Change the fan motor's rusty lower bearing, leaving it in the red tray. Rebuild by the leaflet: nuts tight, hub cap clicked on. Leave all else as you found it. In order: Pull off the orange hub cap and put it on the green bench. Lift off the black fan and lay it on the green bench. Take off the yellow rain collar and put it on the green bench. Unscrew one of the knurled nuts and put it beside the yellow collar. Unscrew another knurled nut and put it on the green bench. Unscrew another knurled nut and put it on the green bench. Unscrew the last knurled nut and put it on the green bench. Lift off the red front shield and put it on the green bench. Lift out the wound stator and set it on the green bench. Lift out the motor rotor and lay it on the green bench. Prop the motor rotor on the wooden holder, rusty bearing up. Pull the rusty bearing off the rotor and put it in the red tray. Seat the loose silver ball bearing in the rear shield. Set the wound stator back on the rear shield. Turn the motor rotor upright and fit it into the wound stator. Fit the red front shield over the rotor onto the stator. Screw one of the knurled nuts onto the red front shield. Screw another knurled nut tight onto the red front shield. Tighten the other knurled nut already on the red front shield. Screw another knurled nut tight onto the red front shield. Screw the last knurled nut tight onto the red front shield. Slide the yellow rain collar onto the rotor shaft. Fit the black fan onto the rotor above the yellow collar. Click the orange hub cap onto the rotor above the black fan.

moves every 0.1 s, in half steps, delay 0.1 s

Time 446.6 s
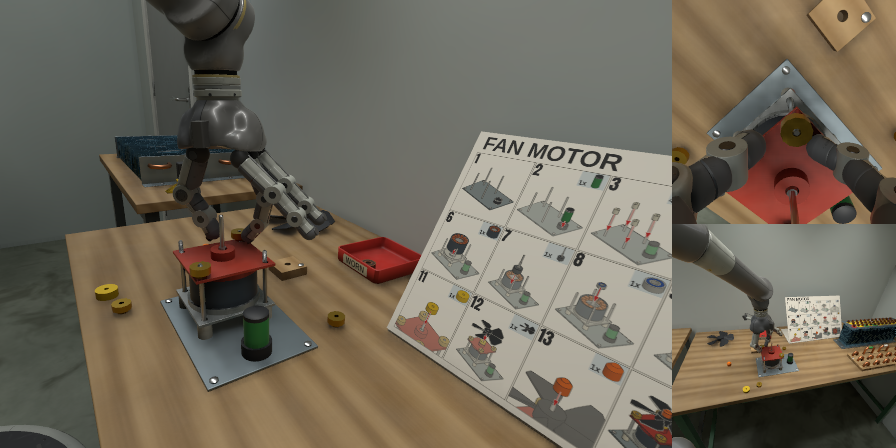C519 R463547375505600499599495485028t500474676i530625657m500525678r470625657e374432387

R557506518m500499500
R523504541
R500498558
R513498581
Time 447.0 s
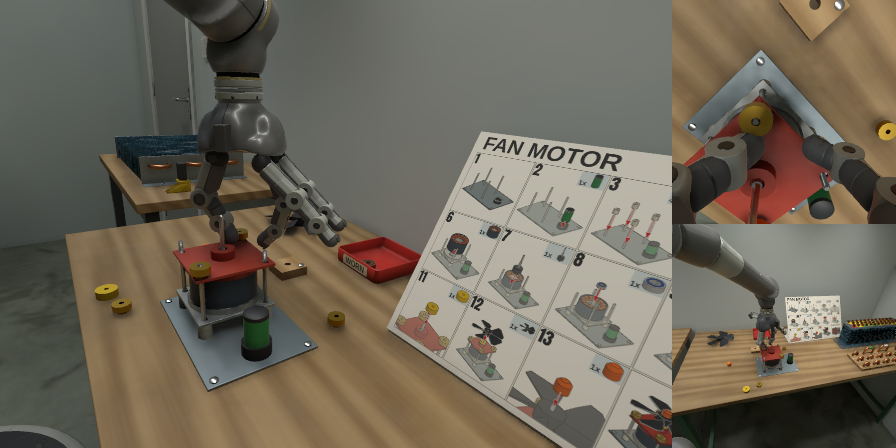C519 R469547380504600499599496485034t500467677i530625657m500524678r470625657e379436389

R523500571t500507499
R514502527t500509498
R500498500t500503499
Rt500501500
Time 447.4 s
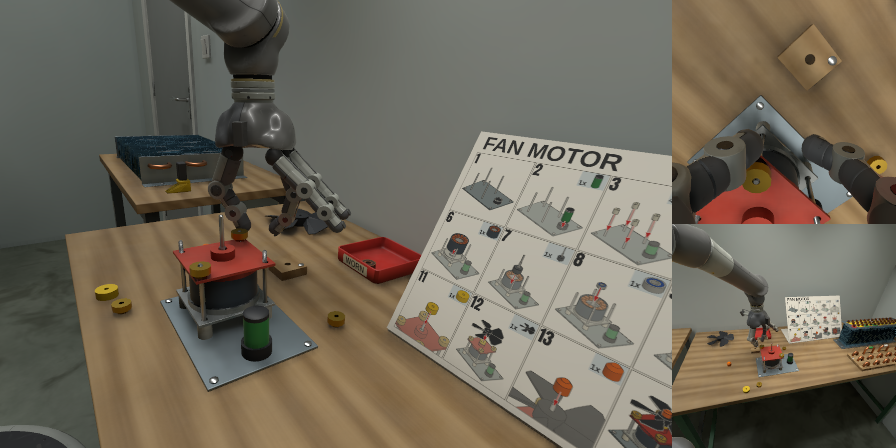C519 R473547389504600499599496485027t500474675i530625657m500524678r470625657e380438393

hold
R476500498
R440498496
R443496482
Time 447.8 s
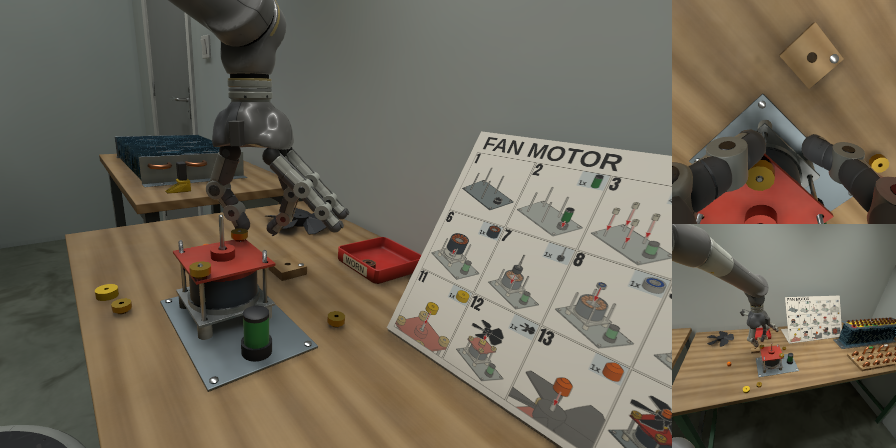C519 R469548389504600499599496485027t500474676i530625657m500524678r470625657e375434392

R479496459
R500502442
R489504427
R507502447m500495499
